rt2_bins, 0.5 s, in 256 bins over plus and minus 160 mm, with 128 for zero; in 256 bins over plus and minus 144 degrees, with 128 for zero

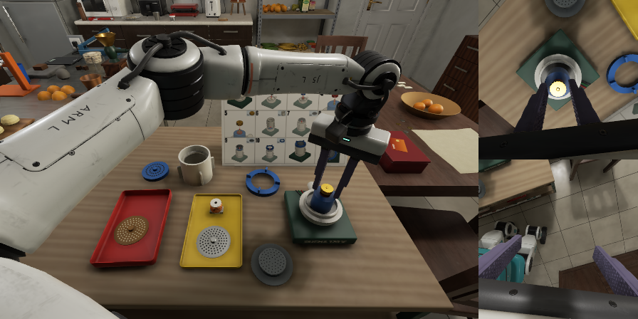R 301 -322 403, 0 0 -100, 0 -100 0, 128. L 545 12 125, 0 0 -100, 12 99 0, 38. Base. Head 27 41. Camera 145 38 509, 67 34 -66, 45 -89 0

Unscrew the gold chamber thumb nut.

0 128 128 128 128 128 128 0 128 128 128 128 128 128 255 128 128 128 128 128
